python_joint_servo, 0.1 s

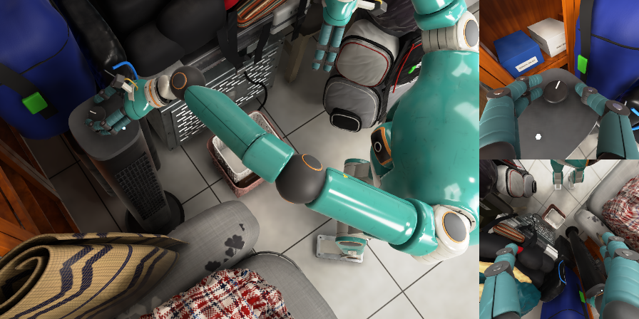R joints 147 59 -71 89 133 -115 -14, 357 -104 1286, 0 0 -100, 1 100 0, 126, tips 0 -75 146, 12 74 147, -12 74 147. L joints 131 27 -116 48 -106 53 -24, 811 90 1121, 84 22 -49, 14 -97 -20, 51, tips 0 34 146, 12 -34 147, -12 -34 147. Torso joints 438. Camera 478 483 2214, 1 -30 -95, -98 -18 5
right.servo_j([2.559, 1.027, -1.231, 1.557, 2.320, -2.014, -0.241])
right.gripper.move(0.126)
right.move_thumb(0.000, -0.075, 0.146)
right.move_index(0.012, 0.074, 0.147)
right.move_middle(-0.012, 0.074, 0.147)
left.servo_j([2.284, 0.473, -2.018, 0.840, -1.854, 0.917, -0.422])
left.gripper.move(0.051)
left.move_thumb(0.000, 0.034, 0.146)
left.move_index(0.012, -0.034, 0.147)
left.move_middle(-0.012, -0.034, 0.147)
torso.move(0.438)

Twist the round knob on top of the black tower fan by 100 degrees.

left.servo_j([2.284, 0.475, -2.021, 0.849, -1.859, 0.916, -0.412])
left.gripper.move(0.028)
left.move_thumb(0.000, 0.021, 0.146)
left.move_index(0.012, -0.021, 0.147)
left.move_middle(-0.012, -0.021, 0.147)
